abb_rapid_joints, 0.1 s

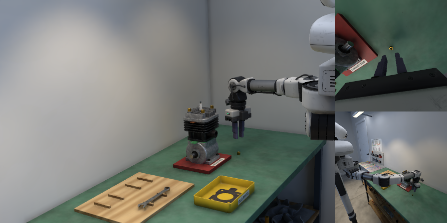R joints 74 93 -96 61 -84 86 9, 716 -452 90, 0 1 -100, -38 -93 -1, 24. Torso joints 662. Base. Camera -61 1241 680, 54 -80 -25, -84 -55 -6
MoveAbsJ [73.7,92.7,-96.1,60.6,-84.3,85.9,8.7], vmax, fine, tool0;
g_MoveTo 23.5;
Set_torso [661.5];
Set_base [0.0,0.0,0.0];

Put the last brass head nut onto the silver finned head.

MoveAbsJ [73.5,89.9,-97.7,60.3,-86.2,83.1,1.5], vmax, fine, tool0;
